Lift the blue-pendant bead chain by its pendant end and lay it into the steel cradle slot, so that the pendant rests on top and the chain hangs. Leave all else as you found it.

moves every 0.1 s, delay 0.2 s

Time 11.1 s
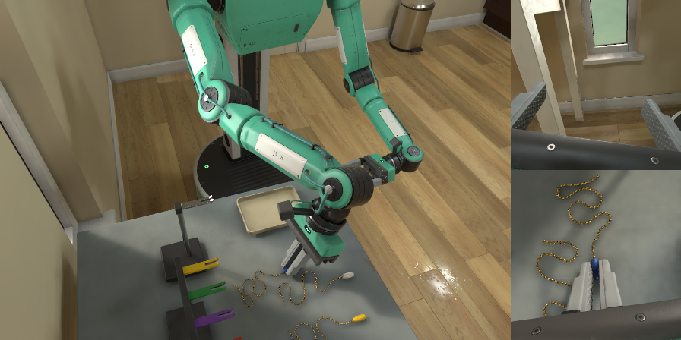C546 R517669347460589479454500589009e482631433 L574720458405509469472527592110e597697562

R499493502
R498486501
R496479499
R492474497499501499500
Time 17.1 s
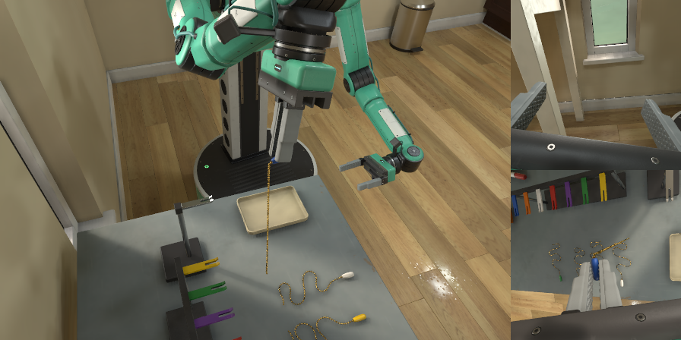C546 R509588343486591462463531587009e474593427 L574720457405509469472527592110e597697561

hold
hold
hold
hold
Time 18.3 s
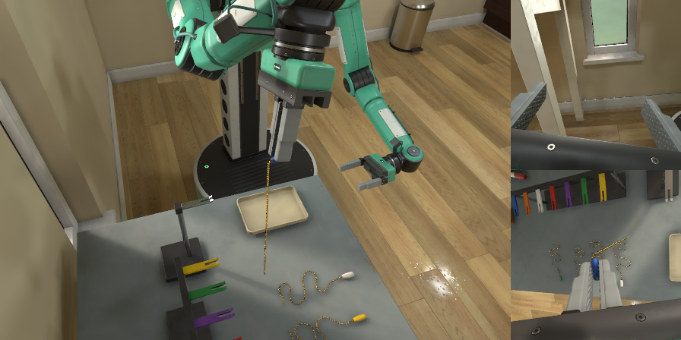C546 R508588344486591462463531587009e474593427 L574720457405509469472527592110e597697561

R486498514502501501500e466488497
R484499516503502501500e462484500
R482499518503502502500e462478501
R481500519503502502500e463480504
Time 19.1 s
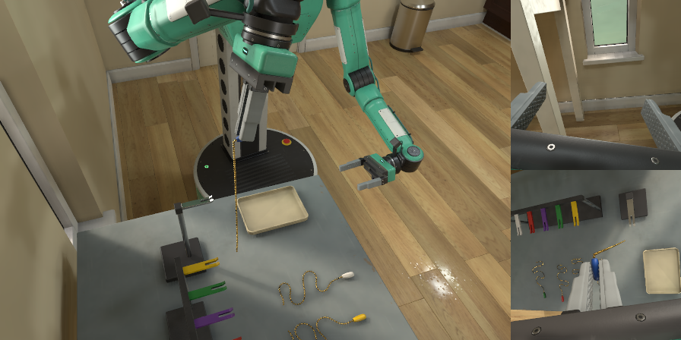C546 R495589355478592468465524591009e446583426 L574720457405509469472527592110e597697561

R490523511503502502500e483501503
R493529508503502502500e486500503
R496533506503502502500e489499503
R498534504502501502500e493498502
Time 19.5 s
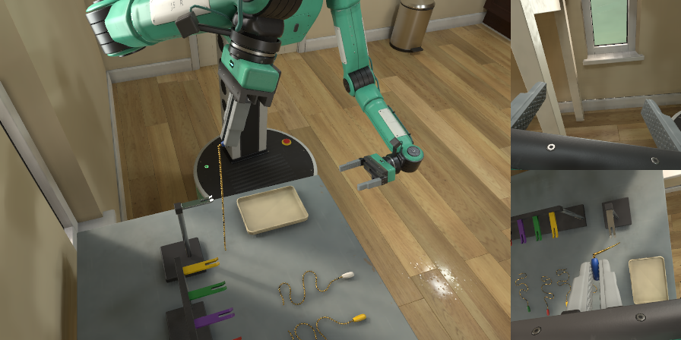C546 R490598360474593473468518593009e435581428 L574720457405509469472527592110e597697561

R499534502501501501500e496498501
R500533501501501501500e498503500
R500529501e499509498
R500525501e498513498
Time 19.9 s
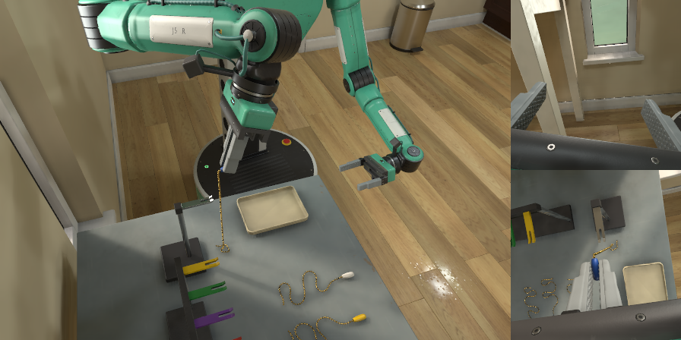C546 R489613361470592476469515594009e431580429 L574720457405509469472527592110e597697561

R500518502e500510498
R500511502e502505498
hold
R500500501
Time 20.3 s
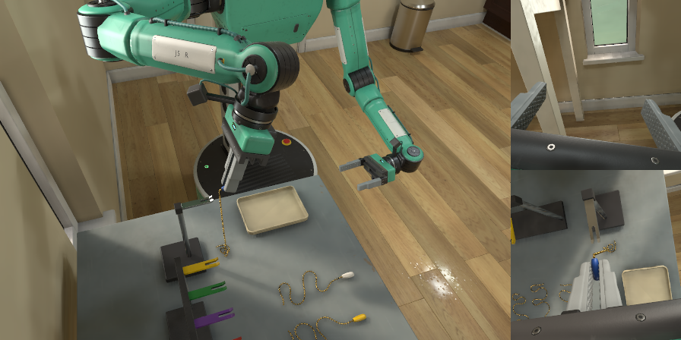C546 R489624361470592476469514594009e429584428 L574720457405509469472527592110e597697561

hold
hold
hold
hold
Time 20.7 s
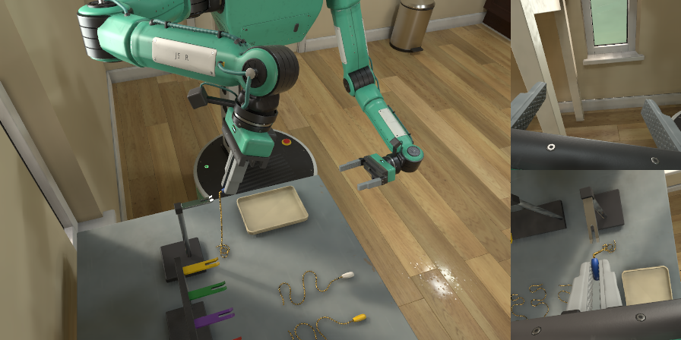C546 R489625361470592476469514594009e429585428 L574720457405509469472527592110e597697561

R501498501
R502498501
hold
hold
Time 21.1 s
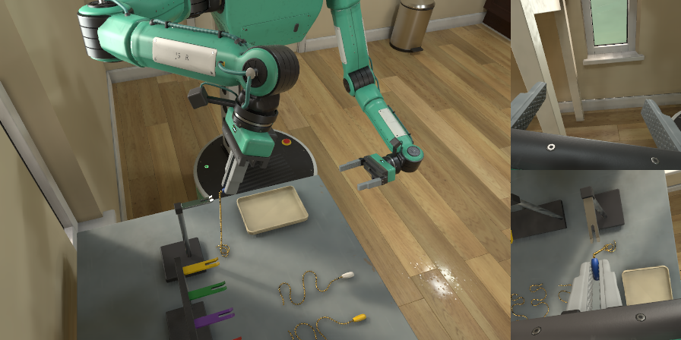C546 R489624361470592476469514594009e429584428 L574720457405509469472527592110e597697561

hold
hold
hold
hold
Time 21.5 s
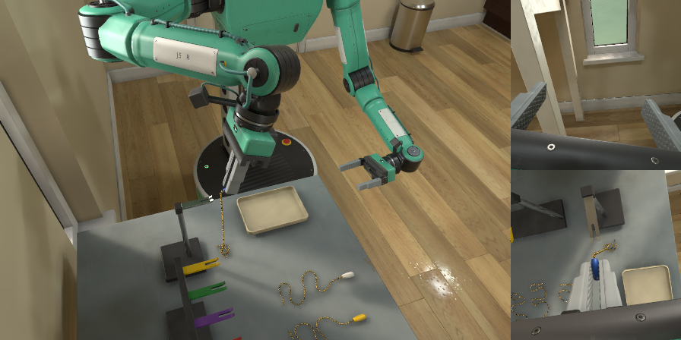C546 R489624361470592476469514594009e430584428 L574720457405509469472527592110e597697561

hold
hold
R497500501
R494501501
R493501501
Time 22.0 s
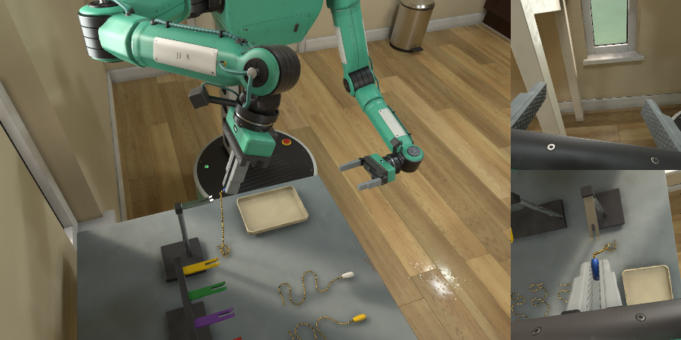C546 R489624361470592476469514594009e430584428 L574720457405509469472527592110e597697561

R492501500
R492501499
R491500498
R492499498
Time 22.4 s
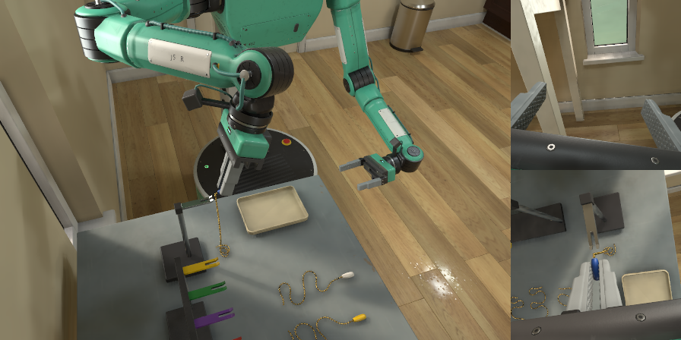C546 R486625361470592476469514594009e427585428 L574720457405509469472527592110e597697561

R492500499
R494500500
R495500500
R496500500
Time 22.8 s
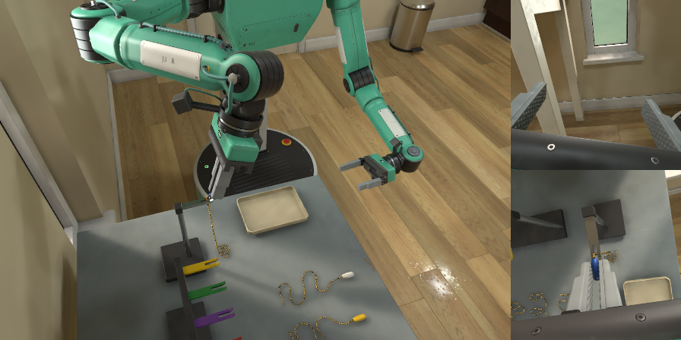C546 R483626359470592476469514594009e425586429 L574720457405509469472527592110e597697561

R496501500
hold
hold
hold
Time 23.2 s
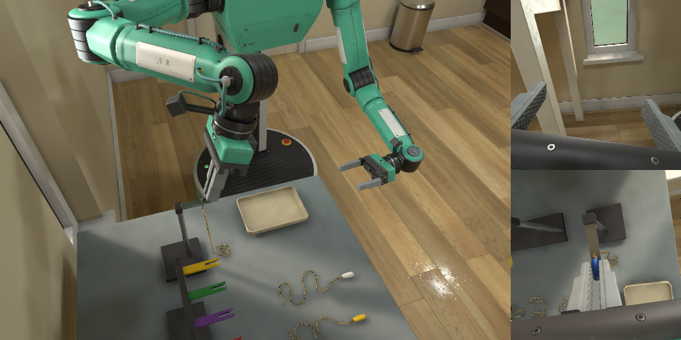C546 R481627359470592476469514594009e424586429 L574720457405509469472527592110e597697561

hold
hold
hold
hold
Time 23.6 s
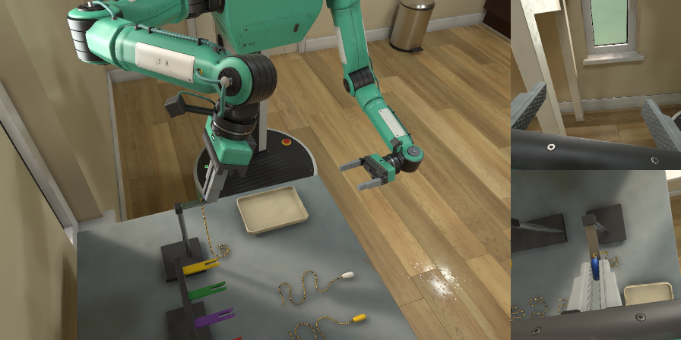C546 R481627359470592476469514594009e423586429 L574720457405509469472527592110e597697561

hold
R500499501500500500513
hold
hold
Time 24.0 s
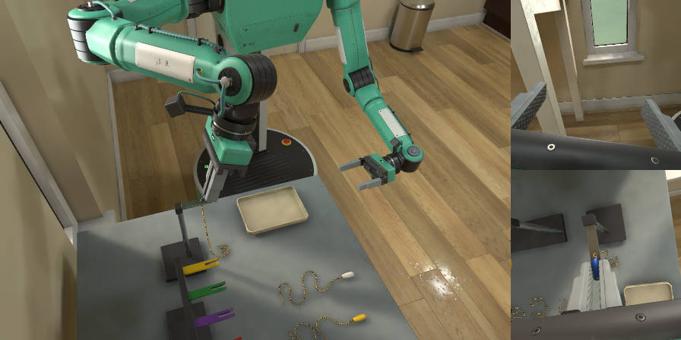C546 R481627359470592476469514594009e423586429 L574720457405509469472527592110e597697561

hold
R500498502500500500518
R501496502
R503493503499499499522
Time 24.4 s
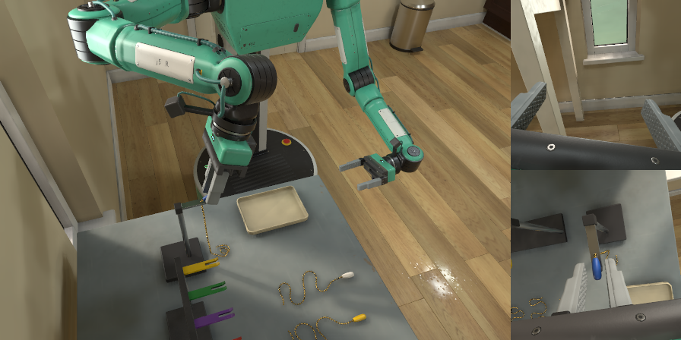C546 R481627358470592476469514594022e424586429 L574720457405509469472527592110e597697561

R505486504498499498500
R506480506497500498524
R510474511496500497500
R513470515495499496524e497487504
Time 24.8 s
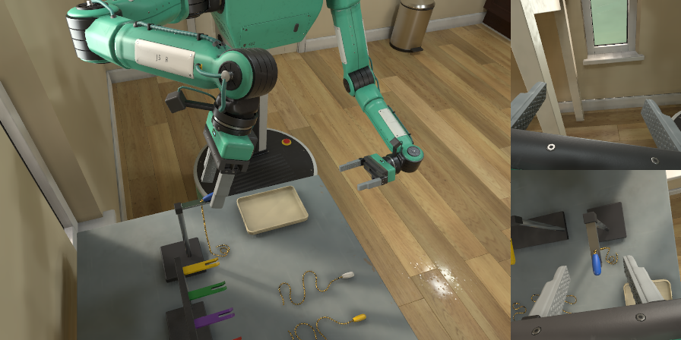C546 R482624359472593475469516594062e423586429 L574720457405509469472527592110e597697561

R515471521495499495500
R515473526495499495505
R513478524496499496500
R510484520497499497500
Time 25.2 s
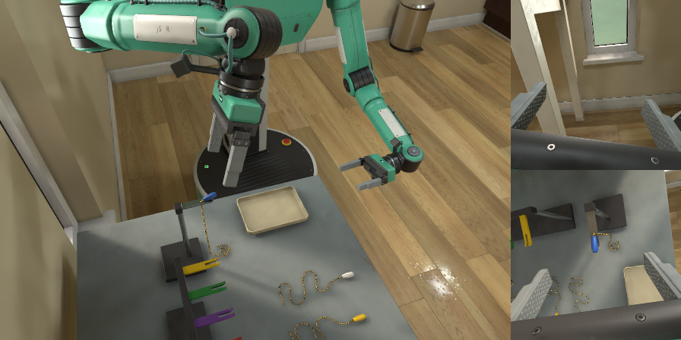C546 R487612365478592468469524592106e421581431 L574720457405509469472527592110e597697561

R507489514498500498500
R504492509499500498500
R502496505
hold
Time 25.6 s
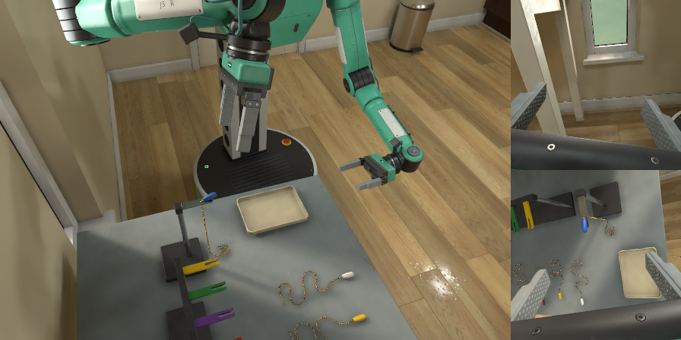C546 R491605374483591463470530590110e419579432 L574720457405509469472527592110e597697561

hold
hold
hold
hold
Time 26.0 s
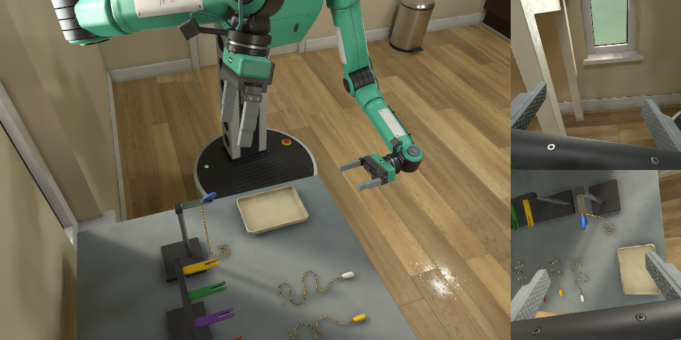C546 R491604375484592463470531590110e418578433 L574720457405509469472527592110e597697561

hold
hold
hold
hold
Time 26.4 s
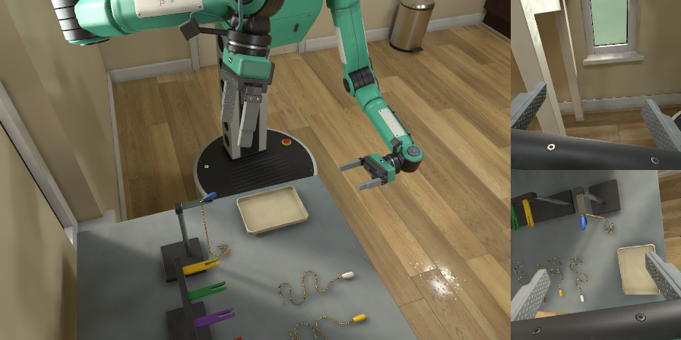C546 R491604375484592463470531590110e418578433 L574720457405509469472527592110e597697561

hold
hold
hold
hold
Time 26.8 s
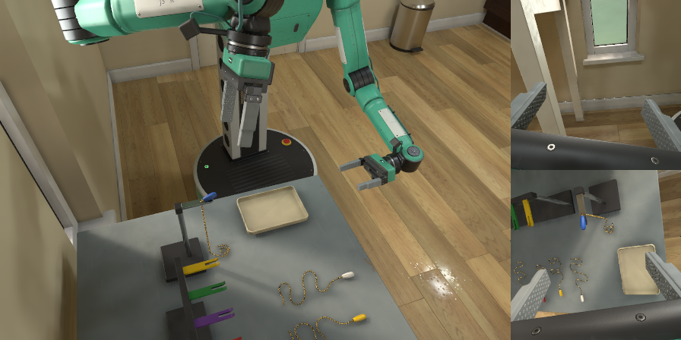C546 R491604375484592463470531590110e418578433 L574720457405509469472527592110e597697561

done
